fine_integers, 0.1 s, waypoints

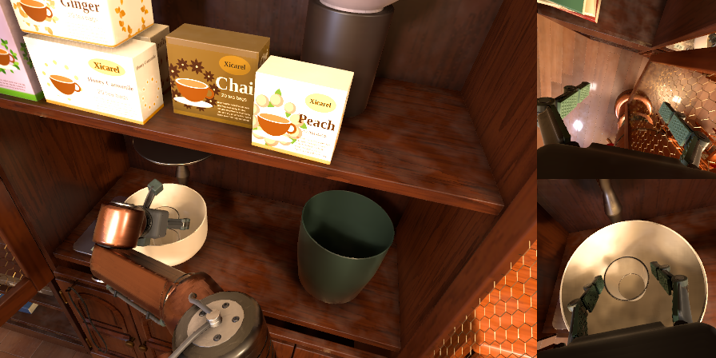R 843 -165 104, 69 10 -72, 14 -99 0, 100. L 561 249 448, 0 0 -100, 0 -100 0, 138. Camera 292 -523 798, 75 13 -65, 24 -97 8
84300,-16473,10421,-28580,-2071,-11565,10007,56138,24911,44830,-31411,-6,-34,13798

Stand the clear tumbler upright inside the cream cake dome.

80653,-17441,15081,-28593,-2062,-11583,9939,56095,24914,44944,-31421,-2,-5,13800
